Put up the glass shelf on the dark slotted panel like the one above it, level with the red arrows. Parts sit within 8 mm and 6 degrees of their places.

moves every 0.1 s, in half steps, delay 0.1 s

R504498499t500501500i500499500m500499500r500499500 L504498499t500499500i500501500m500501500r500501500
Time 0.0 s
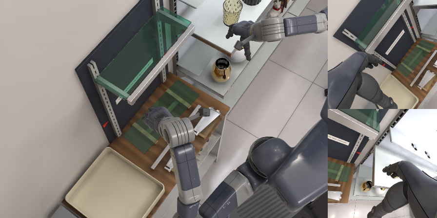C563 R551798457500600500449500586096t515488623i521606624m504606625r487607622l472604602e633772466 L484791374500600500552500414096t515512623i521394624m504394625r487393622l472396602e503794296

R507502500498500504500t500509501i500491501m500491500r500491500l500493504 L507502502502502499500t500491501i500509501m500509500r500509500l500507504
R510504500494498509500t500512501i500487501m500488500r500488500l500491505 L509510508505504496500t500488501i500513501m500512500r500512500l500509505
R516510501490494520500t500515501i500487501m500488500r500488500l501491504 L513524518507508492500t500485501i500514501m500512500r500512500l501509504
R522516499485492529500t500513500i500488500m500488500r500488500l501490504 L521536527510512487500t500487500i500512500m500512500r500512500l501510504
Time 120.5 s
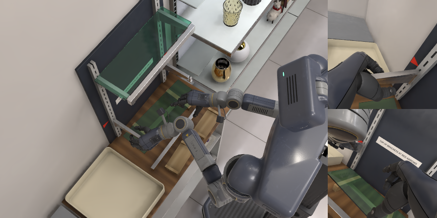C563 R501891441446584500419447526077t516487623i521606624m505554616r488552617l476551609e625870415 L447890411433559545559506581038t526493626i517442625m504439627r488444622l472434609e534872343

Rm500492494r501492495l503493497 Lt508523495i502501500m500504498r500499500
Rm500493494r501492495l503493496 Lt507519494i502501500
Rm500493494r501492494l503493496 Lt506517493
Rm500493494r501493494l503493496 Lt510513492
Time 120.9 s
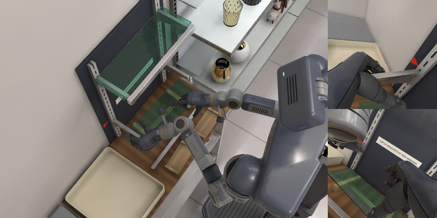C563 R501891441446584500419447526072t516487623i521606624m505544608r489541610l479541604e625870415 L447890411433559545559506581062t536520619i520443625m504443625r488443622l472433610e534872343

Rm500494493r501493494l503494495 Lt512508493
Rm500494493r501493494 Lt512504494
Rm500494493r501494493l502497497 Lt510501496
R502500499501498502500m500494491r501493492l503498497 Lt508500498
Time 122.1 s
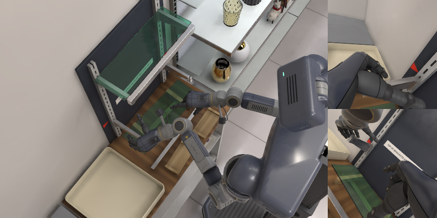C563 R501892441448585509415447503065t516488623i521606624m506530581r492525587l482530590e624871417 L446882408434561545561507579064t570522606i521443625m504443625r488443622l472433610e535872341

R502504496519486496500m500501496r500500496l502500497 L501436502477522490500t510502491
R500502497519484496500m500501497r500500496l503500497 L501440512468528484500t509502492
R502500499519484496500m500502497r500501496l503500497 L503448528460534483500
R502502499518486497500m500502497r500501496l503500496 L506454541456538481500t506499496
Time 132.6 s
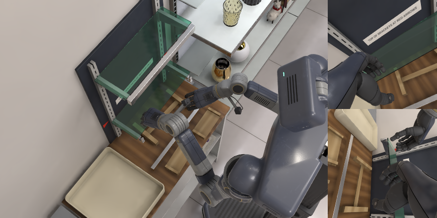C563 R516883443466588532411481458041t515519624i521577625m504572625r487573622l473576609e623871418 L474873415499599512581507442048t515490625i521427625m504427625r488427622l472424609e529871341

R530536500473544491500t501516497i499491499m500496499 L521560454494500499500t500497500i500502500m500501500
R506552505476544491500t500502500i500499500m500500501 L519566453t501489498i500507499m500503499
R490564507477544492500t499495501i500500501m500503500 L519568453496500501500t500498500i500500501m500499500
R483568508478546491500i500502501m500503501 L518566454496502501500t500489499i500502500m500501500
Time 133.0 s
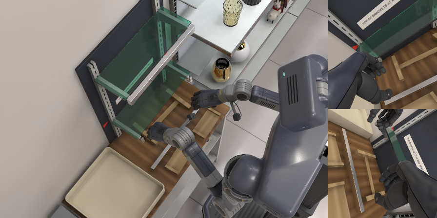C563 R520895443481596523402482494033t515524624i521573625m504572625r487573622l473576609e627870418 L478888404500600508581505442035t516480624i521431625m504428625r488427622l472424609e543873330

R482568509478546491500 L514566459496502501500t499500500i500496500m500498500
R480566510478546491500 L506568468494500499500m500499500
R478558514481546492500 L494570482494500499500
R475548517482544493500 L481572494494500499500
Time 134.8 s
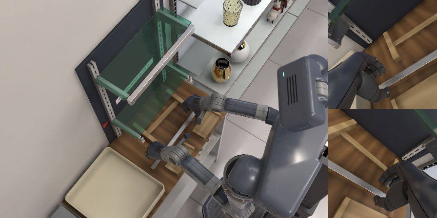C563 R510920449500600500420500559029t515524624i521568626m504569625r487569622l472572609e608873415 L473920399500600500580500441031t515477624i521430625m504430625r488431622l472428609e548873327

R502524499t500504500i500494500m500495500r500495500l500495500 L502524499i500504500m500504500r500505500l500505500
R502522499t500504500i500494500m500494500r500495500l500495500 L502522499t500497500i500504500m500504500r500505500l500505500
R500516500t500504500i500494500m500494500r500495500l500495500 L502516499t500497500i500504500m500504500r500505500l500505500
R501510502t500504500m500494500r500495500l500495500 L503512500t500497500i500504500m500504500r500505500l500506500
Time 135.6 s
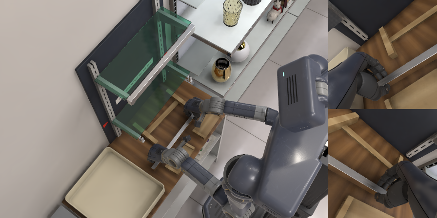C563 R510926449500600500420500559015t515529625i521558625m504559626r487557622l472557610e608873415 L473927399500600500580500441016t515471624i521440625m504440625r488441622l473442609e548873327

Rt504532487i499485494m500493497r501495498 L502498499t500499500i500501500m499500500r500501500l500501500
R502498499 L502496499t501488497i500505498m500502499r500502499
R502490499t503530488i500484494m501493497l500499500 L502488499t502476492i499509496m500504498r500503499
R503478500 L502478499t503470488i499514494m501507496r500504499
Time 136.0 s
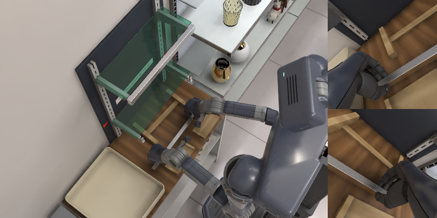C563 R510926449500600500419500559011t515531624i521557625m503558625r487557622l472555609e608873415 L473926399500600500580500441013t515469624i521442625m504441625r488441621l472445609e549873327

R504462499 L506462501t503473489i499515494m501508496
R508448501i497483493 L508446501t503473489i499516493m501509496l500501500
R514432505502500503500 L515432506502500503500r501505498
R519422508504500505500 L520424510504500505500
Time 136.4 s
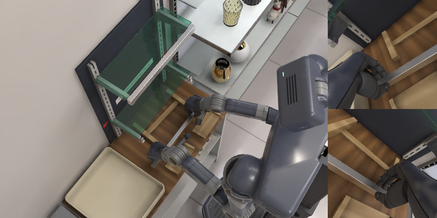C563 R511917450500600501419499559012t515531624i521557626m504558625r487557622l472554609e610873415 L474917399499600500580501440011t515468624i520442625m505441625r487441622l472445609e549873326

R522414513502502506500 L522416513504498505500i500516494
R525410516503502508500 L523410518505498506500
R519408516507500510500 L518406517506500508500
R511406514508500511500 L511406514507500510500
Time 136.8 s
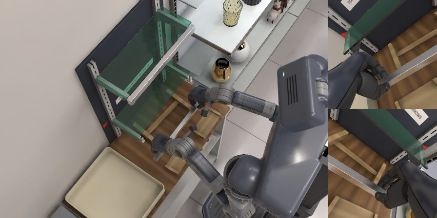C563 R516898453494600504420493559012t515531624i519557626m504558625r487557622l472554609e612873415 L479898403494600504580507441011t515468624i521442625m505441625r488441621l472445609e548873327

R500408513510500513500 L500410513510500513500
R487414512511500514500 L490414513512500516500
R476428518512502516500 L478428517513500518500
R470444523513502518500 L470444523513500518500
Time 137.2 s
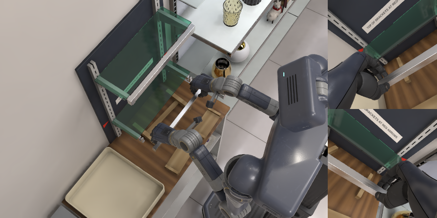C563 R514878457484598512421480558011t515531624i519557626m504558625r487557622l472554609e606873415 L477878406483598512579520442011t515468624i522442625m505441625r488441621l472445609e543873330

R465468524512500516500 L465468527512500516500
R465492524510500513500 L465492524508500511500
R474504519504500509500 L475504517506500508500
R486506511 L486508511
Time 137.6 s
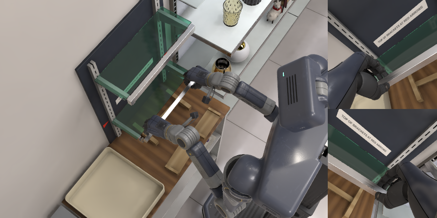C563 R506873463474594520424467556011t515531624i519557626m504558625r487557622l472554609e602873415 L469873412474595519576533444011t515468624i522442625m505441625r488441621l472445609e540873332

R495504504501502502500 L494506505
L500500500
L503498498501498502500
hold
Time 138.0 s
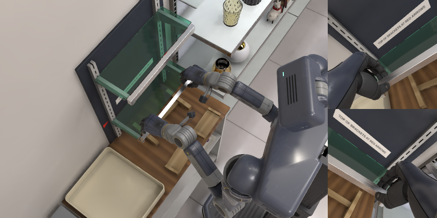C563 R504874464473594521424466556011t515531624i519557626m504558625r487557622l472554609e602873415 L467874413473594520575534444011t515468624i522442625m505441625r488442621l472445609e540873333

hold
R502502499500500503500t504529488m500493497r501494497 L502502499
R500508500 L500508500501500502500
R500512500501500502500 L500512500
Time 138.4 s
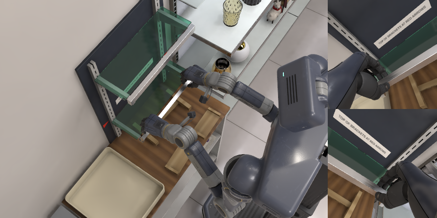C563 R504875464472594521425465556012t515531624i519557626m504558625r488556622l472554609e603873415 L467875413472594520576535444011t515468624i522442625m505441625r488441621l472445609e541873332

R500512500t504530488i500481492m500492497r500497499l501499500 L502514499503500500500
R498512501503500500500t503517493i500487495m500496499 L500512500
R497510502t500493504i502500501m500501502r499501502 L497508502
R497506502499500498500t500495504i502497501m500499502r500499502 L495504504499498498500
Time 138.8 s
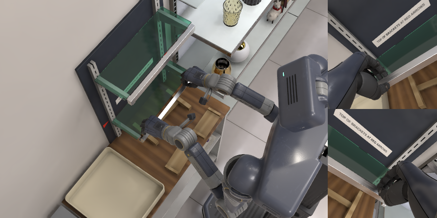C563 R503877464471593522425464555000t515545621i519553625m504551623r488552620l473553609e604873415 L467878414471593521575536445011t515468624i522442625m505441625r488442621l472445609e542873331

R495502504496500495500t500498503 L495504504498498497500
R494502505495500494500t500502501 L494504505496500495500
Rt501506498i500495498m500499499
Rt502518493i499489496m501495498
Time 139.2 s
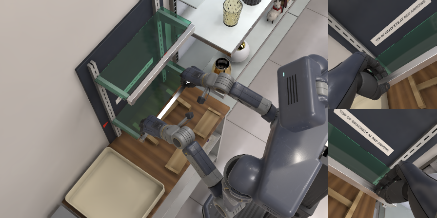C563 R502878465474595520424468556000t514541625i521552626m504551625r488551622l473553609e600873415 L465879415474595519576532444011t515468624i522442625m505441625r488441621l472445609e539873333

Rt504527487i499484493m501492497
Rt503521491i499487494m500494498
Rt503511495i501491496m500497498 L502498499500500500500
Rt502502499i503496499m500500499 L500498500498500497500
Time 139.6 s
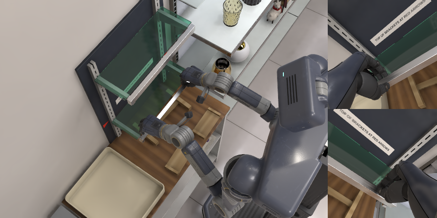C563 R502878465475595520424468556000t513544623i519551626m504549625r488551622l473553609e601873415 L465879415474595519576532444011t515468624i522442625m505441625r488441621l472445609e539873333

Rt501499499i501498499m500501500 L498500501495498494500
L497500502494498489500
Ri500498499m500499500 L497500502493500488500
L497500502492500489500
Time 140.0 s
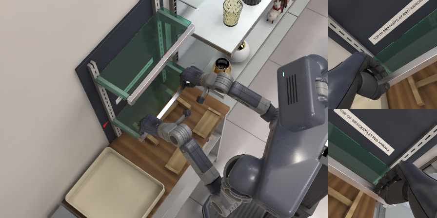C563 R502879465475595520424468556000t514542623i522551625m504550625r488551622l473553609e601873415 L465879415480597515578525443011t515468624i522442625m505441625r488441621l472445609e535872337

L498498501493498490500
L498498501496498491500
L500498500498500494500
L502498499498500497500
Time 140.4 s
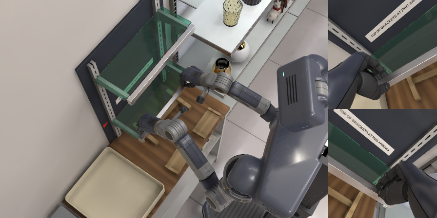C563 R502878465475595520424468556000t514542623i522551626m504550625r488551622l473553609e601873415 L464880416487599510580516442011t515468624i522442625m505441625r488441621l472445609e531872340

Rt501502500
hold
Rt501503500i499497499 L502498499
Rt501500500i499500500m500502500r499502500l499502500 Lt502484495i499509497m500505498r500502499
Rt500488502i501511502m500510502r499512501l497513502 Lt500499500i500501500m500501500r500501500
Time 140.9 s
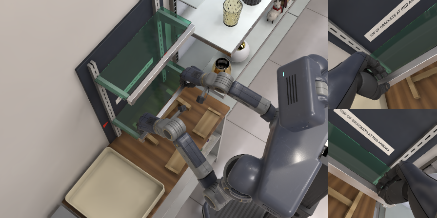C563 R502878465475595520424468556000t515542623i521552626m504550625r488551622l473553609e601873415 L464879416488599509580515442011t515468624i522442625m505441625r488441621l472445609e531871340

Rt500476502i501523502m499527502r499529501l498523502 Lt500501500i500499500m500499500r500499500l500498500
Rt500470500i500531499m500531500r500530500l500525500 Lt500502500i500498500m500497500r500497500l500497500
R502496499i499521498m501521499r501520498l501517499 Lt500502499i500496499m500496499r500496500l500495500
R502492499t500489499i499511498m501510499l502511498 L503494498t500507500i500490500m500491500r500491500l500489500
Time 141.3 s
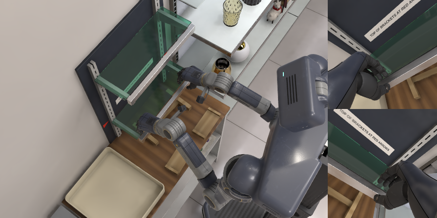C563 R502878465475595520424468556047t515516625i522578627m503578626r487580623l471578611e601873415 L464879416488599509580515442016t515470624i522440626m505439625r488439621l472443609e531871340

R506484498l502507498 L505484496t500515500i500483500m500484500r500485500l499480500
R509474496499500498500r500501500l501504499 L507472492t500519500i500480500m500486500r500481500l499480501
R522468493498500497500 L517466480t500513500i500485500m500486500r500486500l500482500
R543470487495500494500 L530470460499500498500m500491500r500491500l501490499
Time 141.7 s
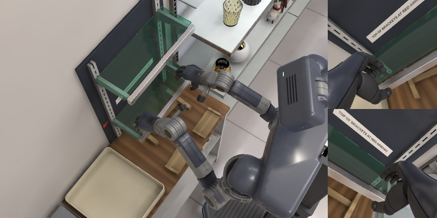C563 R504874465475595519423469556060t515509624i521584625m504584626r488585621l472587609e599873415 L465875414488599509580515442050t515487624i522420626m505423625r488421622l471421610e530871341

R564476482492500489500 L541476441498500497500i499498500l501495499
R582484478489500486500 L550482430496502495500
R588490476488500484500 L553488425496502495500
R586492478488500484500 L553490425496500495500
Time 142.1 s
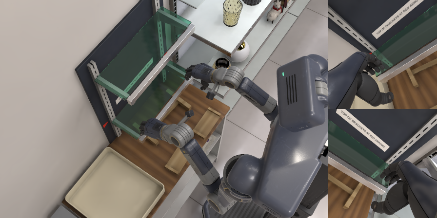C563 R519870461484598513421479558060t515509624i521584625m504584626r488585621l472587609e605873415 L474870401490599508580512441059t515490624i521416626m505416625r488415622l472413609e539873334

R573494480489500486500 L545492436496500495500
R550496487493500490500 L532494456
R530498493495500494500 L518496474
R513500498 L507498490497500500500
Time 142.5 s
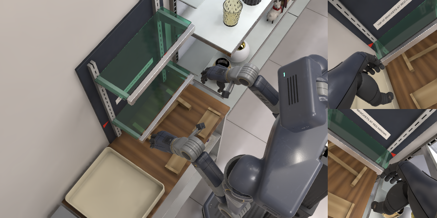C563 R533869457492599506420490559060t515509624i521584625m504584626r488585621l472587609e609873414 L483869389492600506580510441059t515490624i521416626m505416625r488415622l472413609e546873328

hold
L502500499
hold
R503498498
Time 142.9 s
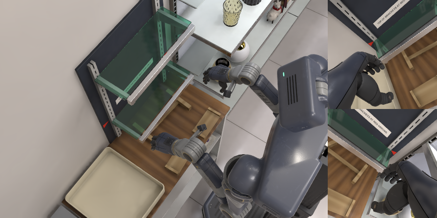C563 R533869457493600505420491559060t515509624i521584625m504584626r488585621l472587609e609873414 L483869388493600505580509441059t515490624i521416626m505416625r488415622l472413609e546873329

hold
hold
hold
hold
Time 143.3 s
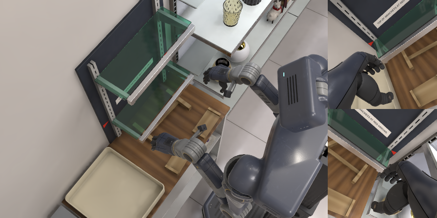C563 R534869456493600505420491559060t515509624i521584625m504584626r488585621l472587609e609873414 L483869388493600505580509441059t515490624i521416626m505416625r488415622l472413609e546873329

hold
hold
hold
hold
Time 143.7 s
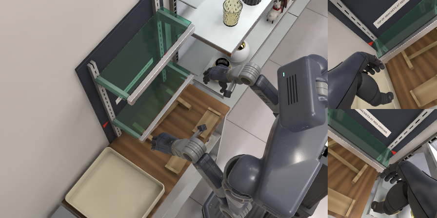C563 R534869456493600505420491559060t515509624i521584625m504584626r488585621l472587609e609873414 L483869388493600505580509441059t515490624i521416626m505416625r488415622l472413609e546873329

hold
hold
hold
hold
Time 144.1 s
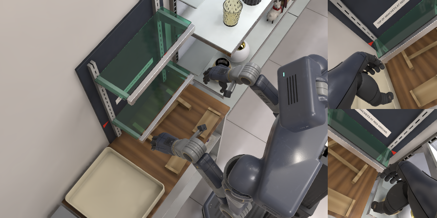C563 R534869456493600505420491559060t515509624i521584625m504584626r488585621l472587609e609873414 L483869388493600505580509441059t515490624i521416626m505416625r488415622l472413609e546873329

done
